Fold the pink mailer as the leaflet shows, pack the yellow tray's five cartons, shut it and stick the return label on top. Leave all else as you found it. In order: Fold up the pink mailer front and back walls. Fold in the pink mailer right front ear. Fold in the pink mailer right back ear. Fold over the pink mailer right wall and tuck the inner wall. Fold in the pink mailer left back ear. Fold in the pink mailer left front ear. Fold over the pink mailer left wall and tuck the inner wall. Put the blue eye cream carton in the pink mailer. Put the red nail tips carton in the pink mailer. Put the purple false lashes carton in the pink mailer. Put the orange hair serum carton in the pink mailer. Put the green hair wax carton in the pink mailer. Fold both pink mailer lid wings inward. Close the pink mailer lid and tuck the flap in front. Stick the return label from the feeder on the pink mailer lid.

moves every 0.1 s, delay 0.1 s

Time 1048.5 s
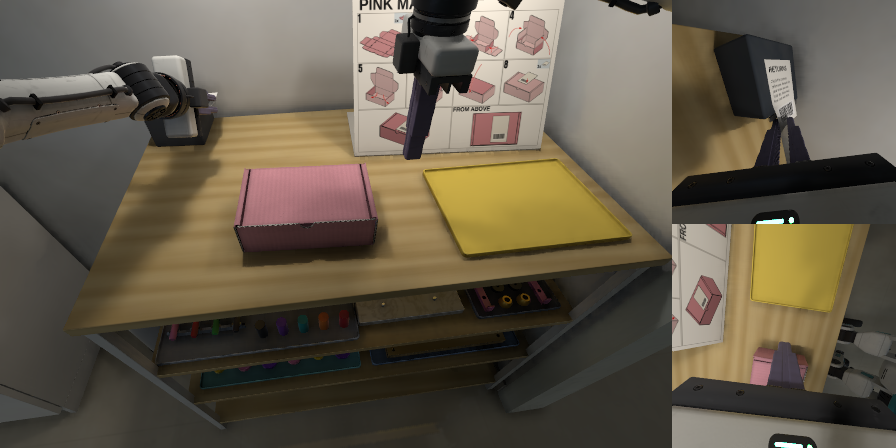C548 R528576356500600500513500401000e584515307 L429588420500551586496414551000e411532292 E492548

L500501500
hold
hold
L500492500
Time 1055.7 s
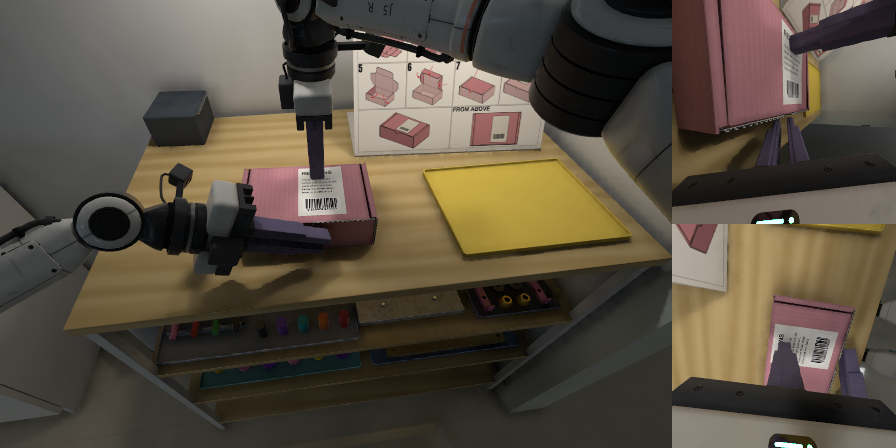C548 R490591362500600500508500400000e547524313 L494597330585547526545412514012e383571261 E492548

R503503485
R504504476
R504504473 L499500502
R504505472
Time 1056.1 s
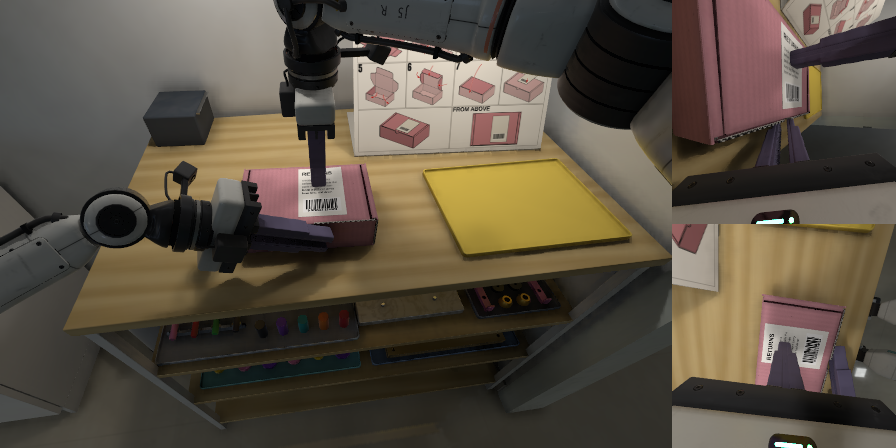C548 R491591355500600502508502400000e555522314 L495598331584547526545412514012e384571262 E492548

R504505472
R504505472
R505505471
R506501479 L502500501
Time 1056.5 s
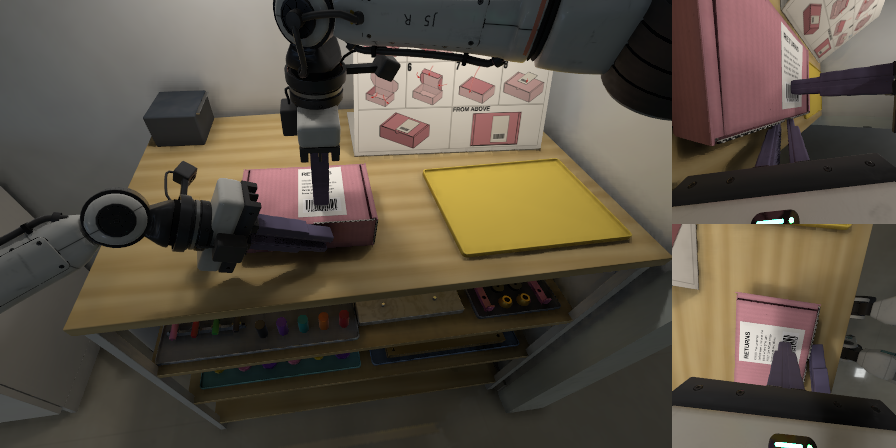C548 R493592345500600502508502400000e561521313 L495598331584547526545412514012e384571262 E492548

R506494494 L506500500
R506490512 L508500499
R506491526 L506499498
R505496535 L503500499
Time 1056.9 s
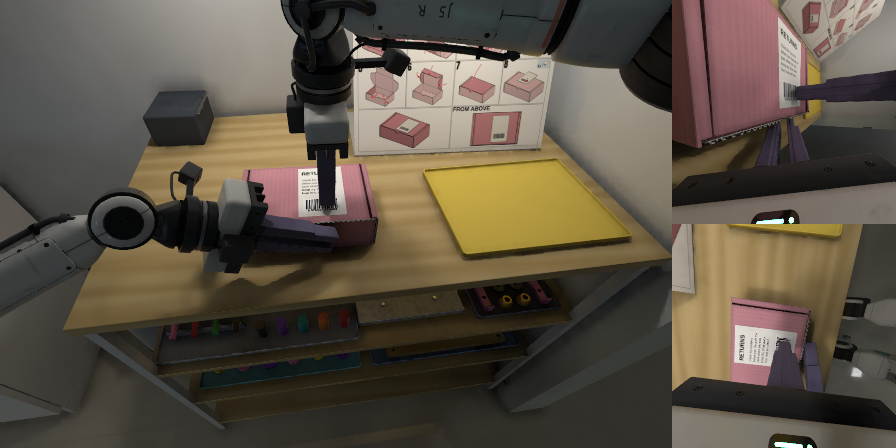C548 R496589347500600500508500400000e562520313 L498597331584547527545412514012e385572263 E492548

R506498543 L502500500
R505500538 L502500500
R503502524 L503500501
R502504513 L505500502
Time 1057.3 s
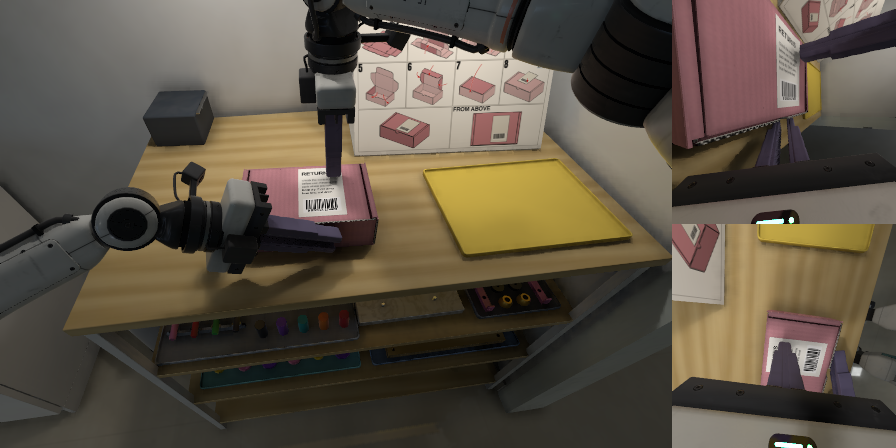C548 R497589361500600499508499400000e556522313 L498597331584547527545412514012e385572263 E492548

R501509507 L507500503
R500510497 L506501503
R501506485 L503501502
R502504474e521493499
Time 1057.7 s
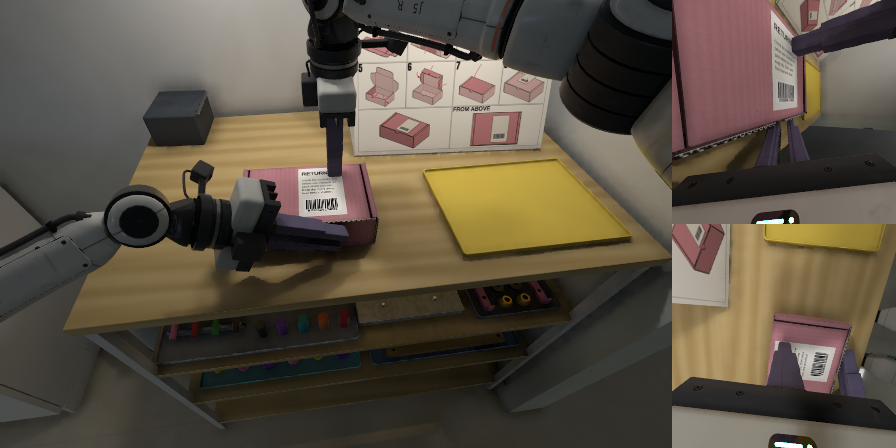C548 R498591363500600501508501400000e554524314 L501598332584547526545412514012e387572265 E492548

R502504471
R502505470
R502505471
R503505470
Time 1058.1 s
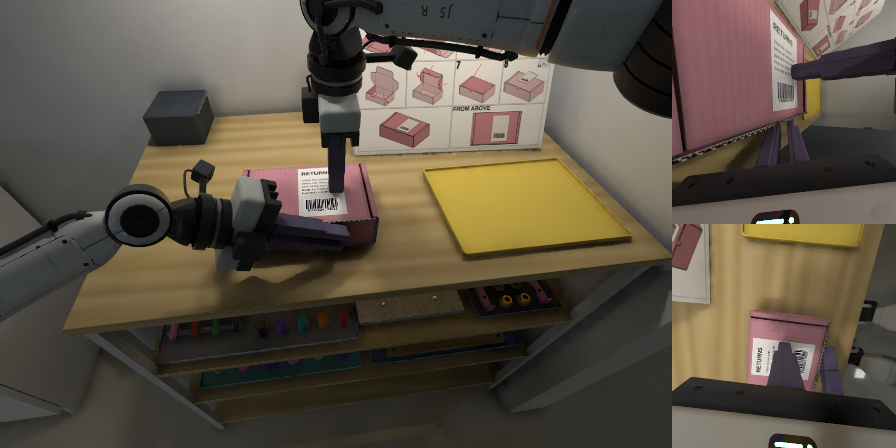C548 R499591350500600502508502400000e565520313 L501597332584547526545412514012e387572266 E492548

R503505469
R495501477 L496500501
R480494490 L491500499
R474490505 L487500497
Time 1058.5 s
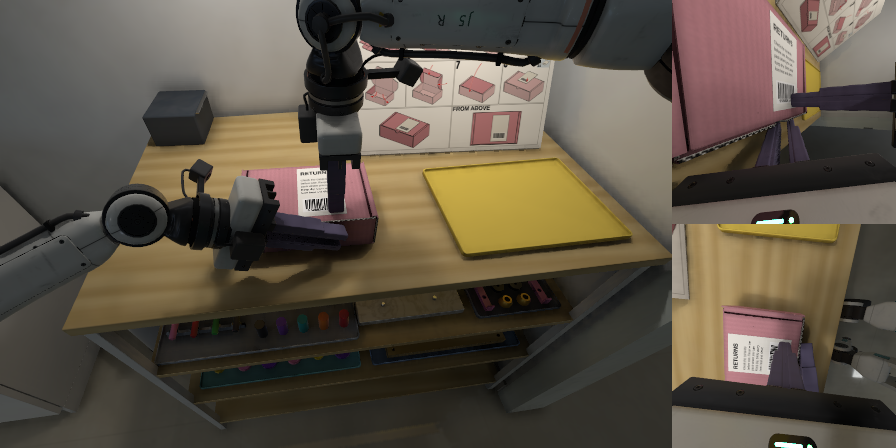C548 R497591342500600501508501400000e567519312 L500597332584547526545412514012e387572265 E492548

R482492515 L487500496
R489497526 L491500497
R488498539 L494500498
R487499541 L493500500
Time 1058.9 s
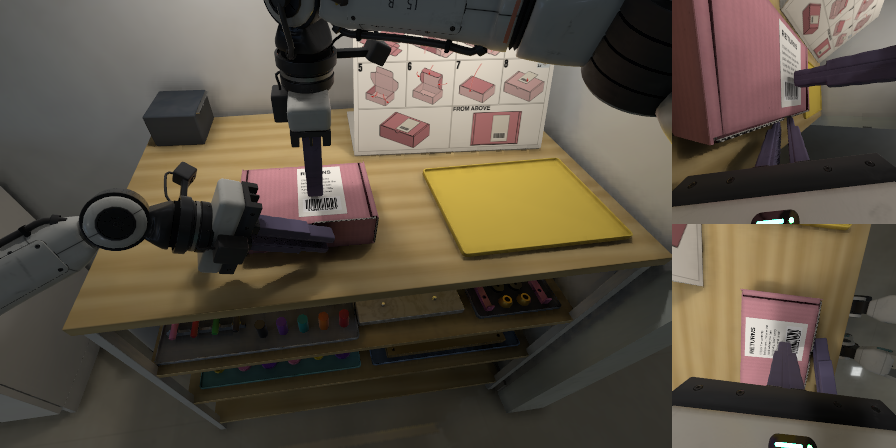C548 R489588351500600500508499400000e556520313 L495597331584547527545412514012e384572262 E492548

R491501531 L491500501
R495504520 L489501501e495496495
R498508511 L488500502e494495495
R499510501 L490500502
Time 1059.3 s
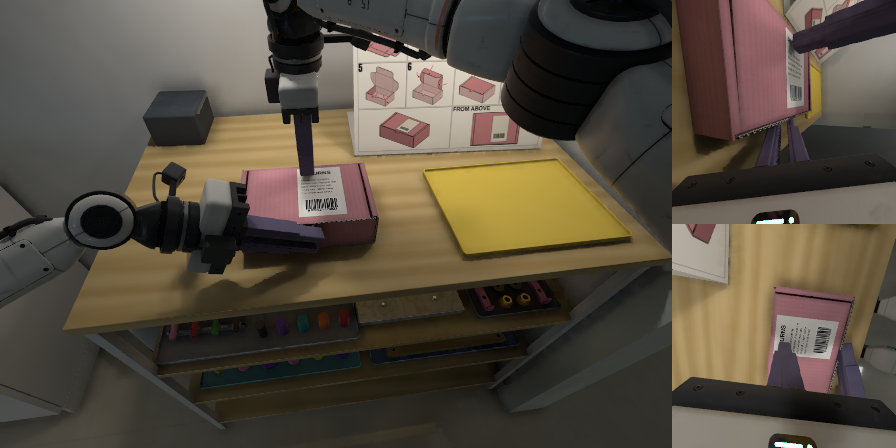C548 R486590362500600499508499400000e541524312 L491597331584547527545412514012e382571260 E492548

R500506487 L495500502
R502504476 L498500501
R502505471
R502505470
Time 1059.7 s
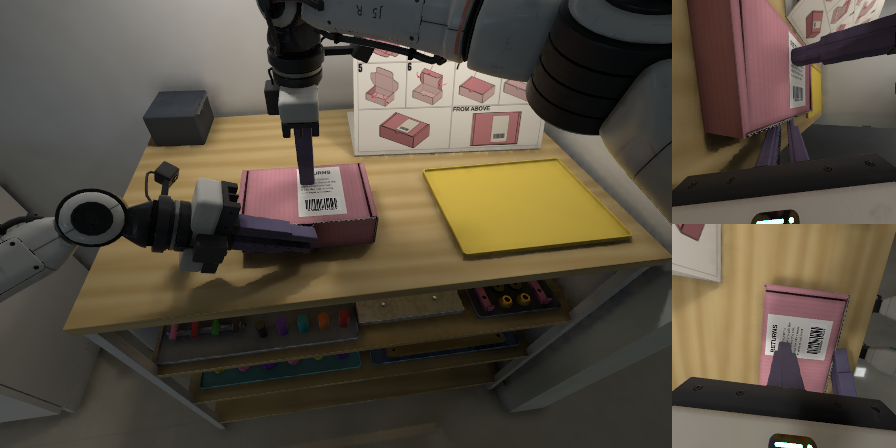C548 R486591357500600501508501400000e546524313 L489597331584547526545412514012e381570259 E492548

R502505470
R503505470
R503505470
R502505475
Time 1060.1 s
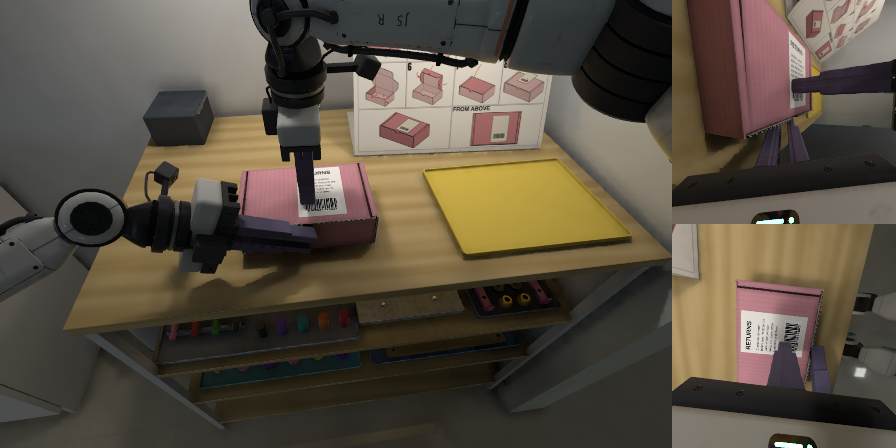C548 R487591346500600502508502400000e555521313 L489597331584547526545412514012e381570259 E492548

R501505485e504497499
hold
hold
hold
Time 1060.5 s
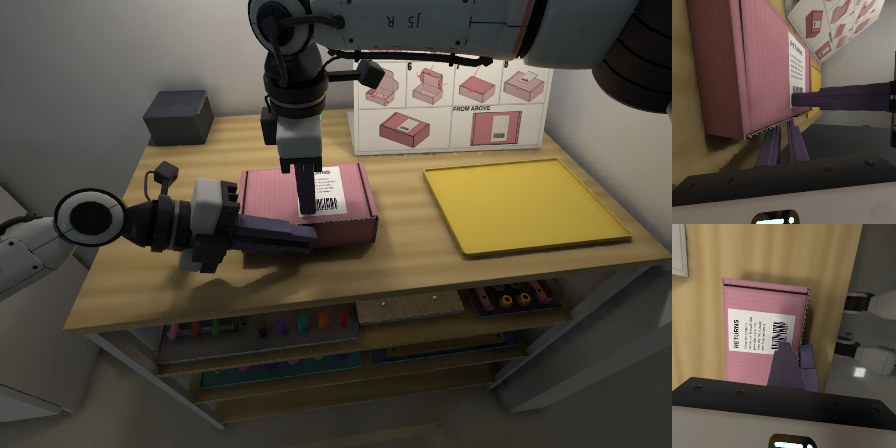C548 R487591341500600502508502400000e558519313 L489597331584547526545412514012e381570259 E492548

R503489495498500500540 L494494496500500500540
R507475495498500500540 L487487490500502499540
R517471499499500500540 L476480489500507498540
R529479498499500500540 L466475495501512498540
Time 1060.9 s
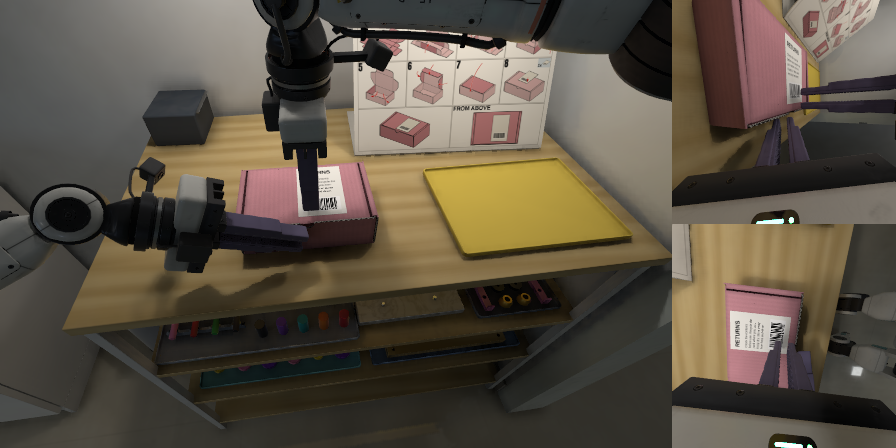C548 R490585340500600501508501400023e559517312 L485593328585546524545411513017e379569256 E492548

R540483498500500500527 L459473500501514497532
R547483497 L456472502500512497500e496489501
R549482496 L453476506500508498500e495487501
R549482496 L451481510e496488501
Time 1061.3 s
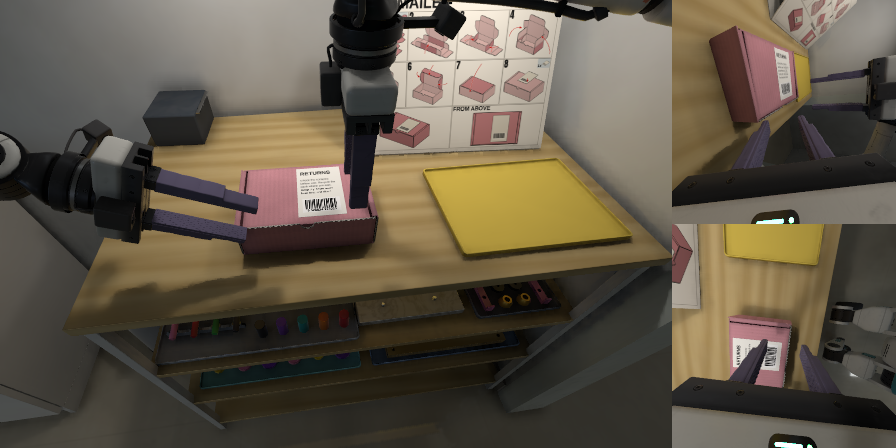C548 R511576339499600501508501400060e580513308 L464581329590543508542410504060e375564254 E492548

R550483496 L450484513500502500500e498490503
R546484497 L453485514500501500500e499490505
R529491498 L471491509
L490497503
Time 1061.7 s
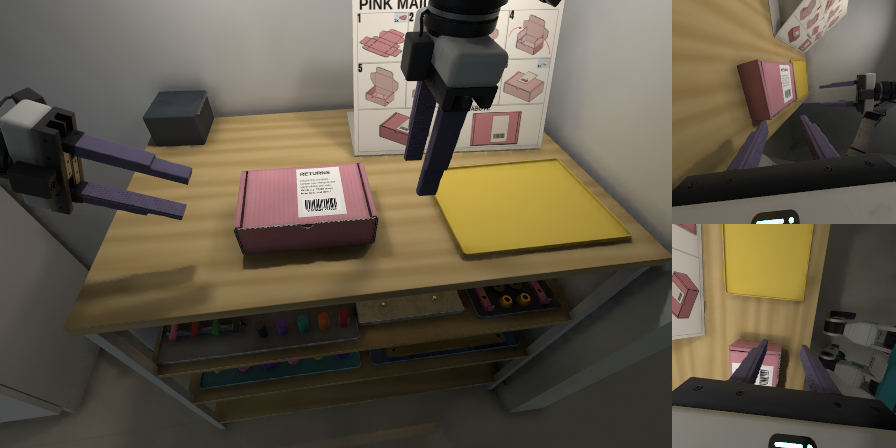C548 R528570338499600501508501400060e593512302 L446575333590542507542409503060e374560255 E492548

R500500500
hold
hold
hold
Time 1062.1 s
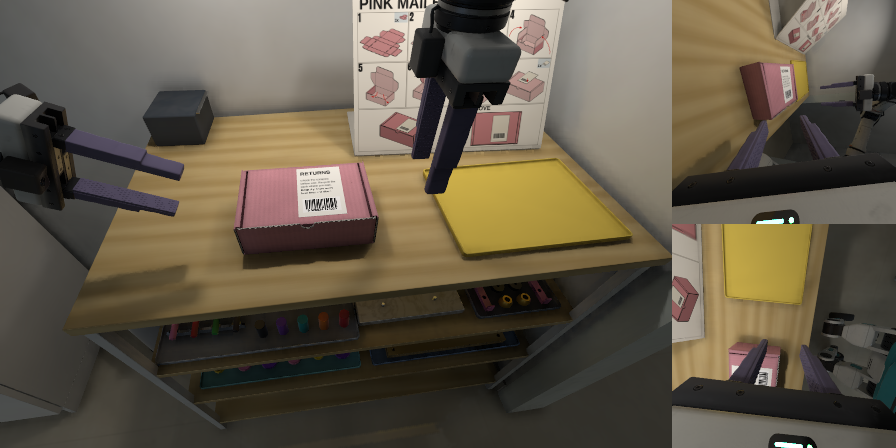C548 R529569337500600501508501400060e595512302 L445575333590542507542409503060e374560255 E492548

L500501500
hold
hold
hold
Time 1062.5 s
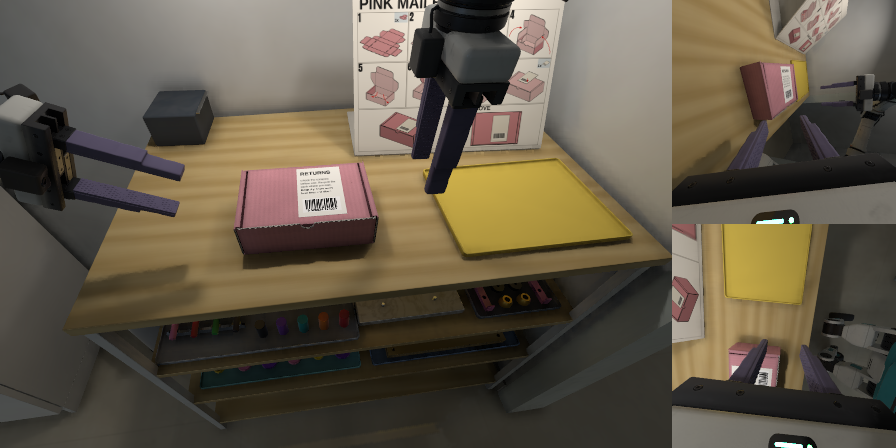C548 R529570337500600501508501400060e594512302 L445575333590542507542409503060e374560255 E492548

hold
